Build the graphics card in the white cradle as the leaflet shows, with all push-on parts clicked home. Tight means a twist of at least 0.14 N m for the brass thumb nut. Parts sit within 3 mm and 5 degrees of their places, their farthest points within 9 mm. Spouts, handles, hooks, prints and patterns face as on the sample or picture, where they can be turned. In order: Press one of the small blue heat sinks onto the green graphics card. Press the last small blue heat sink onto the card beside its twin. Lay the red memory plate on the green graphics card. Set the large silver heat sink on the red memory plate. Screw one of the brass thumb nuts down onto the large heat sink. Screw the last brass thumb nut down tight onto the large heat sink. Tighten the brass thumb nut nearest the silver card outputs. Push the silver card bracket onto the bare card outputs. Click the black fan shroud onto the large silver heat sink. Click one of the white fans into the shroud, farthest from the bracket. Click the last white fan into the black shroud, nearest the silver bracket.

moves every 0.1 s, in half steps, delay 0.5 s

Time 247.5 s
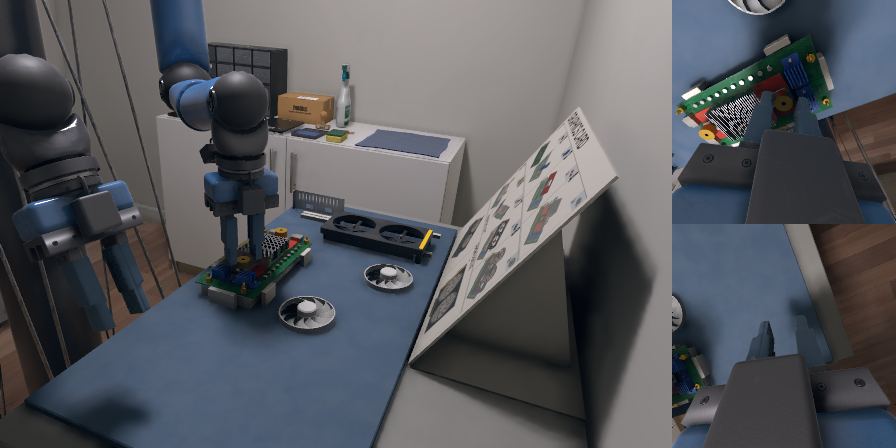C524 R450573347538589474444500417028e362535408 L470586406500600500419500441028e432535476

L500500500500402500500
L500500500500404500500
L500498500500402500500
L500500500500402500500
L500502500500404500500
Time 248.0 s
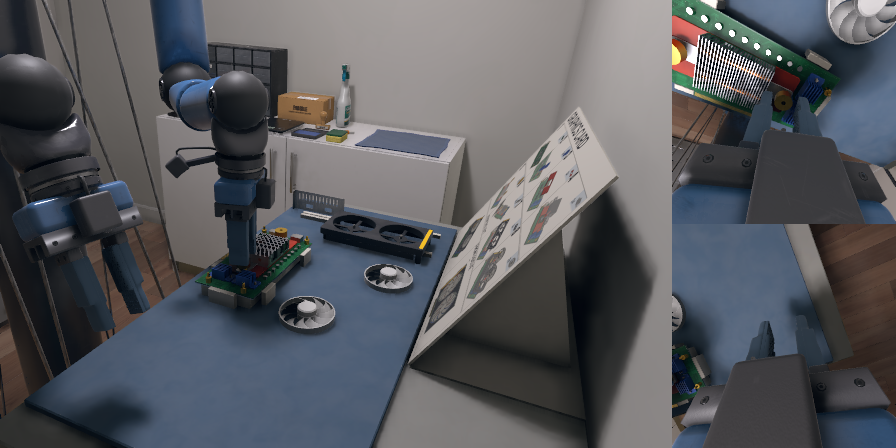C524 R450573347538589474444500417028e362535408 L470586406500600500499500400028e432535476

L500504500500408500500
L500506500500428500500
L500508500500452500500
L498506501500476500500
hold
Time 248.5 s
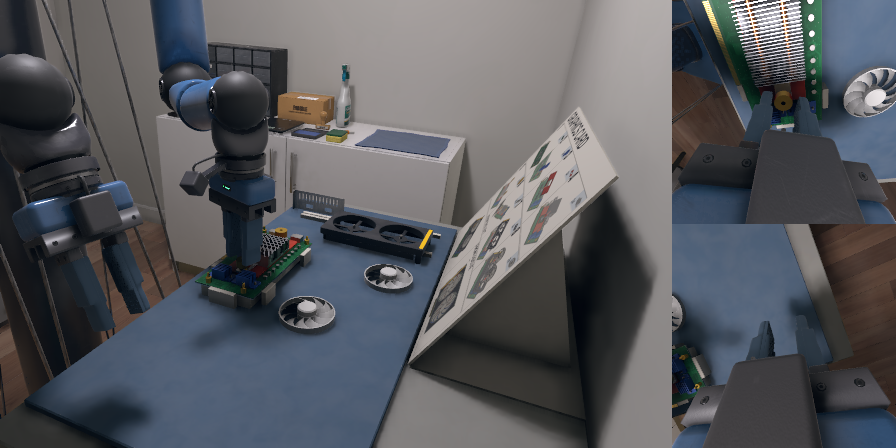C524 R450573347538588474444500417028e362535408 L470586406500600500580500440028e432535476

L500500500
L500500500500500500494
hold
hold
hold
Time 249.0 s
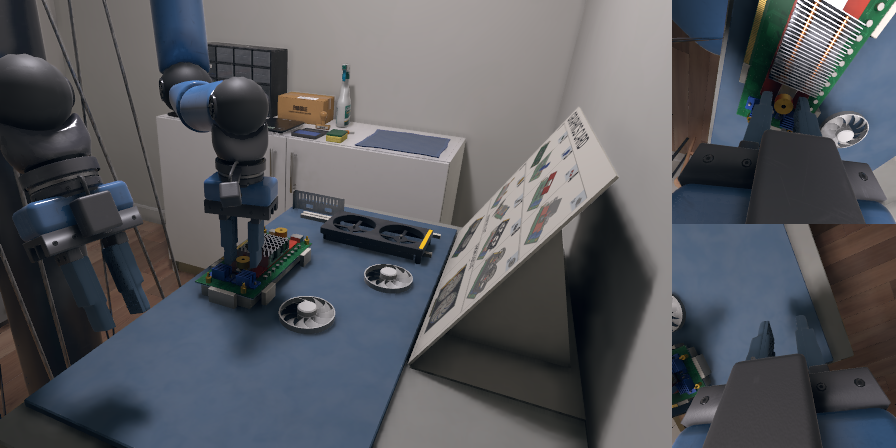C524 R450573347538589474444500417028e362535408 L469588406500600500599500484028e432535476

hold
L500498500500500500494
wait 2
L500498500500508500500
L500498500500544500494
L500500500500584500500
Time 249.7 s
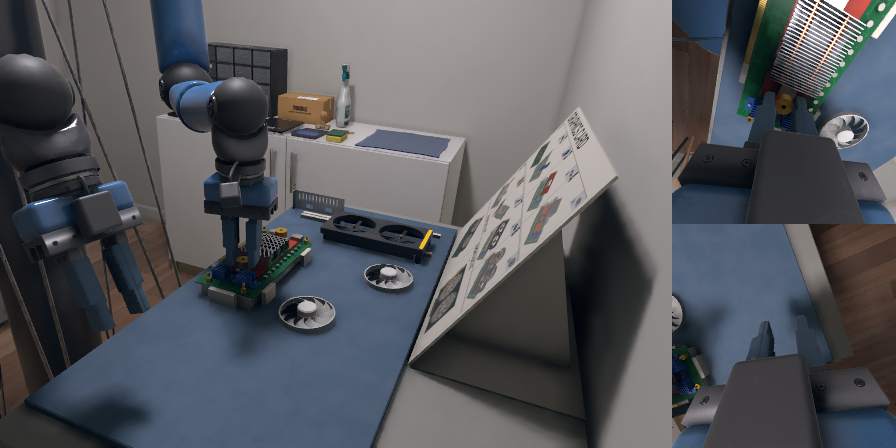C524 R450573347538589474444500417028e362535408 L470588406500600500599500485022e432535476

L500500500500602500500
L500500500500604500500
L500500500500604500500
L500498500500604500500
L500498500500606500500
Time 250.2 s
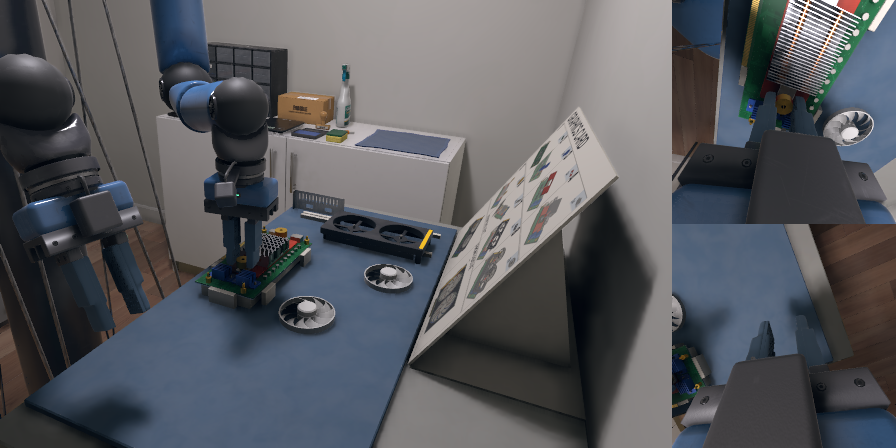C524 R450573347538589474444500417028e362535408 L470588406500600500596500470021e432535476

L500498500500606500500
L500498500500606500500
L500498500500606500500
L500500500500608500500
L500500500500608500500
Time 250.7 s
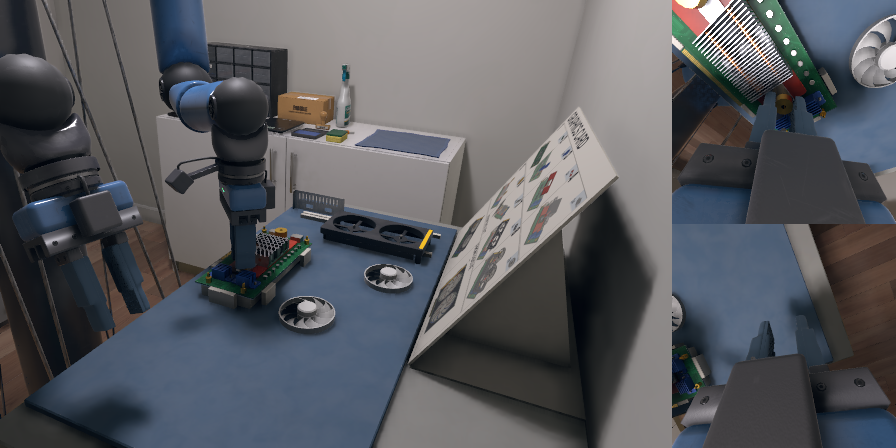C524 R450573347538588474444500417028e362535408 L470588406500600500528500404021e432535476

L500500500500608500500
L500500500500610500500
L502500499500614500500
L503500495500614500500
L502500493498616501500
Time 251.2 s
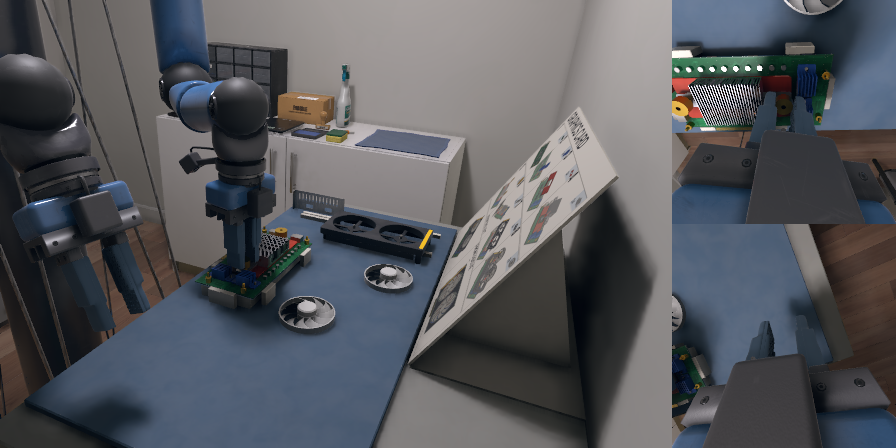C524 R450573347538589474444500417028e362535408 L470588406500600500435500424020e432535477

L499500496500604500500
L500498500499566498500
L501498502499526498494
hold
hold
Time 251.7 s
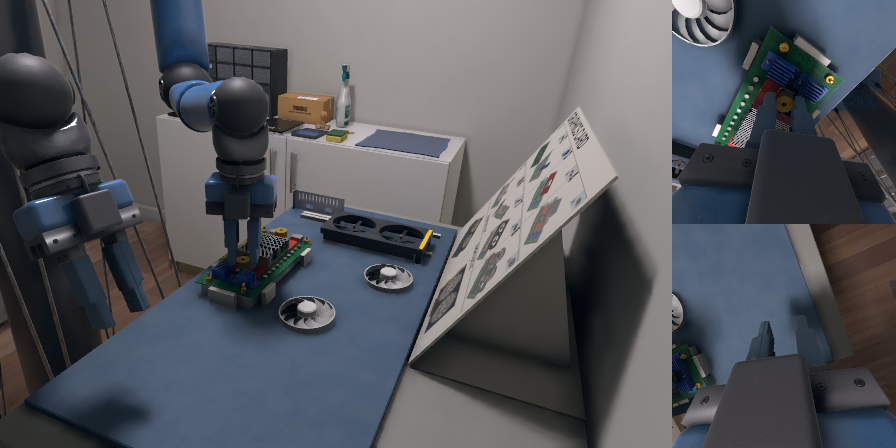C524 R450573348538588474444500417028e362535408 L470588407500600500401500512021e432535476

L501500502500502500500
hold
hold
L501498502500502500510
L501498502500502500509
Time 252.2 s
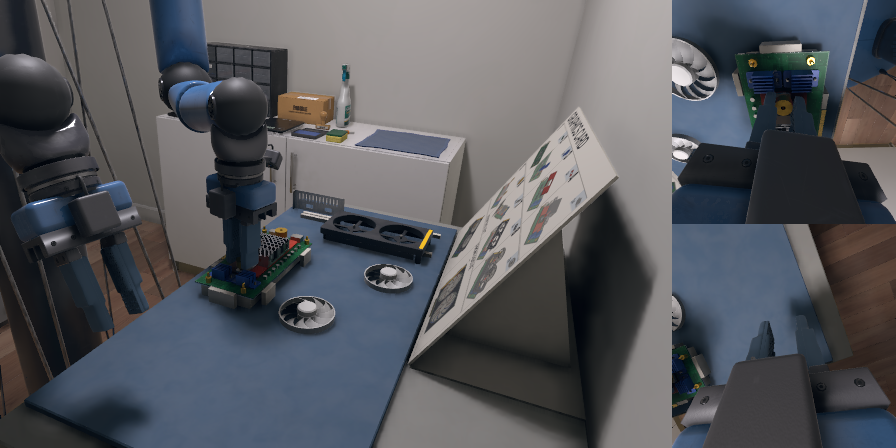C524 R450573347538588474444500417028e362535408 L469588406500600500418500557020e432535476

hold
L501500502500500500500
hold
hold
hold
hold
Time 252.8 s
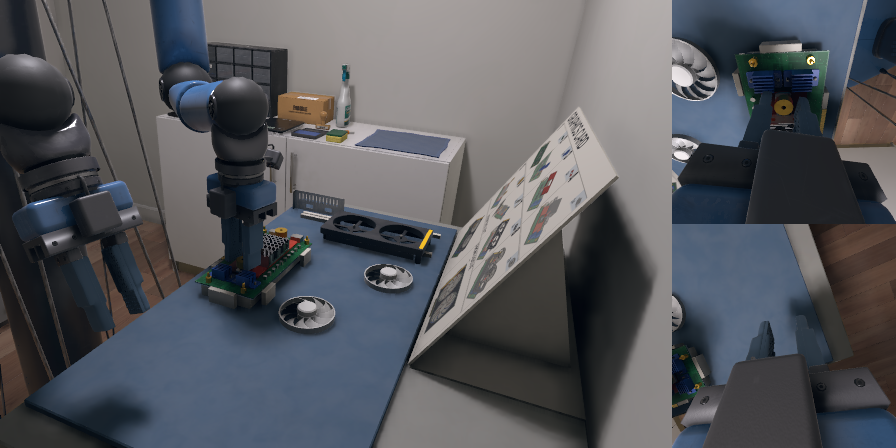C524 R450573347538589474444500417028e362535408 L470587406500600500419500558030e432535476

hold
R504500515497492503500 L500488503
R510502528495482507500 L501478504500498500488
R512504537493476511500 L507468518500490500500
R515506543493472514500 L513464534500482500500
R517506548492470515500 L520470549500474500500
R518506550492468515500 L524480560500466500500
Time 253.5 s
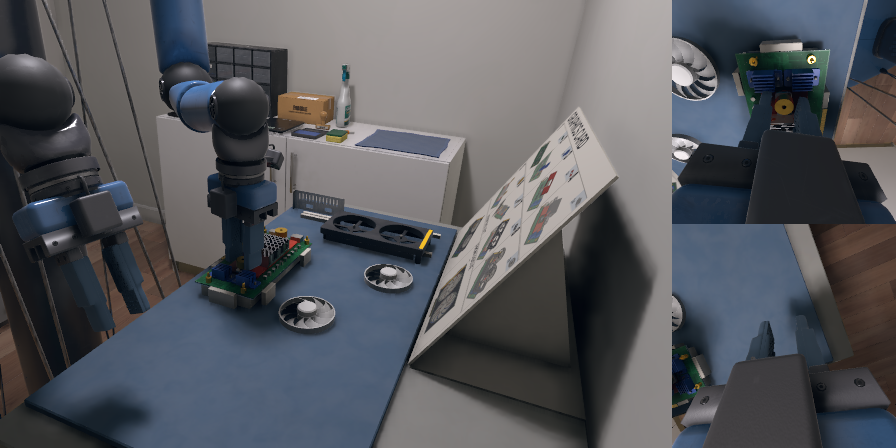C524 R450573348538589474444500417028e362535408 L470587406500600500418500558029e432535476

R518506550494466515500 L527488566501464502500
R518506550494466515500 L528492568503464500500
R517506548493468514500 L528496568502462499500
R517506548493466514500 L527498566500462500500
R518506550496466514500 L527496566500464500500
